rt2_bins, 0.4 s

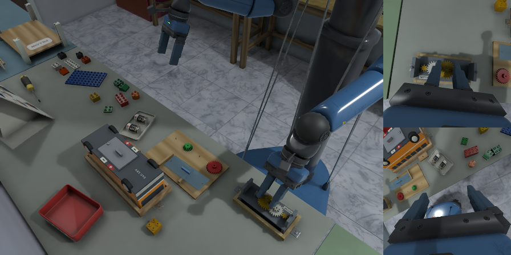R 385 -332 1020, 43 4 -90, -15 -98 -12, 94. L 431 208 867, 54 5 -84, 9 -100 0, 30. Base. Camera 803 420 1568, -38 -57 -73, -81 59 -4

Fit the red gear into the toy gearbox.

0 128 128 128 128 128 128 0 128 123 144 128 128 128 174 128 128 128
